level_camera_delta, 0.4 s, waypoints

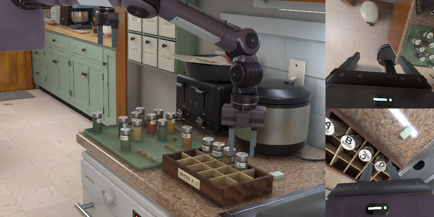R 215 429 1209, 0 100 0, 97 0 -24, 42. L -216 235 1910, 0 100 0, 55 0 -83, 110. Base. Camera 527, 0 25 97, 100 -1 0

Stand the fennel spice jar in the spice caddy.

R464471563500500500506 L499500500500500500500 B500500500
